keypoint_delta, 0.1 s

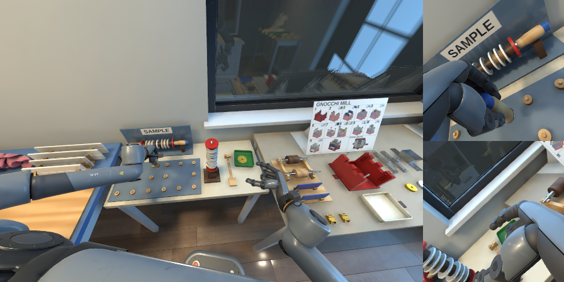R 170 487 282, -77 34 55, 61 13 78, 50, tips 16 1 123, 28 91 125, 6 44 74, -13 40 66. L -295 606 427, 0 100 1, 22 1 -97, 18, tips 16 -29 123, 25 -64 124, 6 -64 124, -13 -41 59. Head 8 47. Camera 715, 0 73 68, 100 0 0

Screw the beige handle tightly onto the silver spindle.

R500500500498499496504501503t500500500i500499500m500500500r500500500 L526444498498500514502501485t503473490i499514496m500513495r500500499
